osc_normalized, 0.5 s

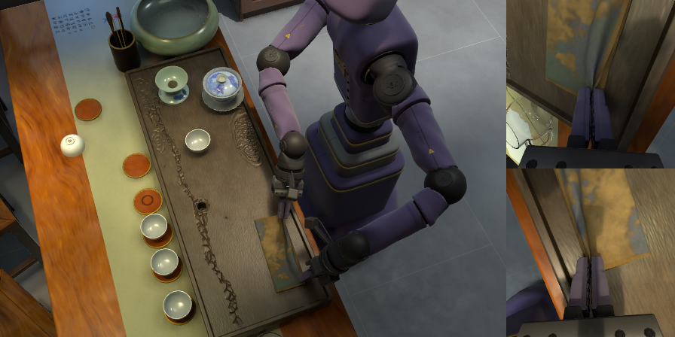R 361 254 22, 32 54 -78, 94 -28 19, 2. L 373 422 20, 53 -9 -84, -85 -2 -53, 2. Camera 629 777 1287, -17 -46 -87, -94 34 0

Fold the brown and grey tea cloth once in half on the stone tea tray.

[0.016, 0.002, -0.002, 0.000, 0.000, 0.000, 0.49, 0.000, 0.000, 0.000, -0.003, 0.003, 0.000, 0.52]
